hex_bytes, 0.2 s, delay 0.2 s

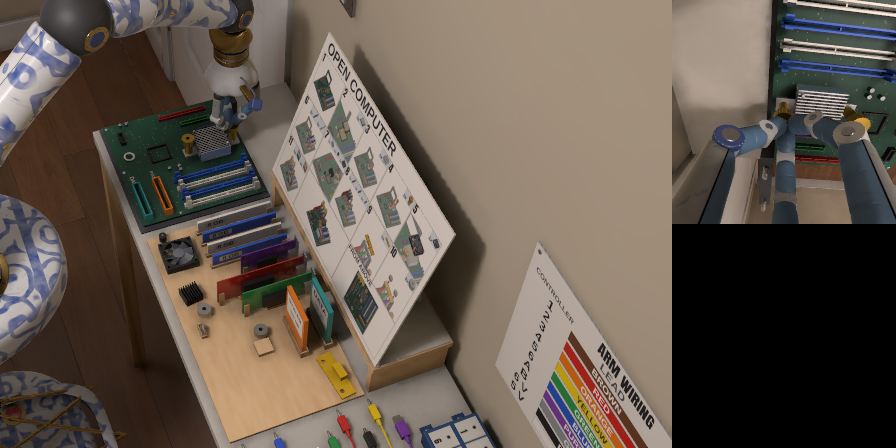R -93 1432 1358, 0 100 0, -100 0 1, 0, tips 0 -6 146, 11 6 144, -4 4 146. Base. Camera 1516, 5 78 62, 100 -6 0

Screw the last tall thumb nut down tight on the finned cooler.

7F97FD82180A7F7AA0FFF8007F380B7E77F9804800800800800800800
